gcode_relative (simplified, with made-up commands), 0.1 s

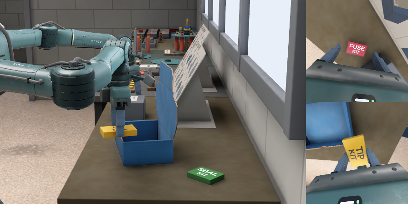R 431 -135 916, -1 1 -100, 7 -100 -1, 53. L 581 521 863, 16 7 -98, 38 -92 0, 95. Base. Camera 253 -1442 1305, 20 95 -23, 98 -21 0

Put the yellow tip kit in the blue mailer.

T1 G91 G1 X14.1 Y19.4 Z0.7 A-0.1 B0.1 C-1.0 S50.9
